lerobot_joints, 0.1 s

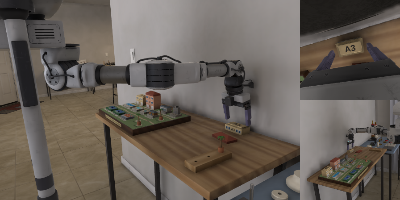R joints 55 90 -92 63 89 -79 12, 874 -258 875, 17 -1 -99, -5 -100 0, 99. Torso joints 630. Base. Camera 97 -851 1178, 49 84 -21, 86 -51 -5
{"j1.pos": 54.9, "j2.pos": 89.6, "j3.pos": -91.9, "j4.pos": 63.4, "j5.pos": 88.5, "j6.pos": -78.5, "j7.pos": 11.7, "grip.pos": 90, "t1.pos": 629.8, "forward.pos": 0.0, "left.pos": 0.0, "turn_left.pos": 0.0}

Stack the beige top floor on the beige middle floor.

{"j1.pos": 54.9, "j2.pos": 88.6, "j3.pos": -92.2, "j4.pos": 63.2, "j5.pos": 87.8, "j6.pos": -77.8, "j7.pos": 11.7, "grip.pos": 90, "t1.pos": 629.8, "forward.pos": -0.1, "left.pos": -0.1, "turn_left.pos": 0.0}
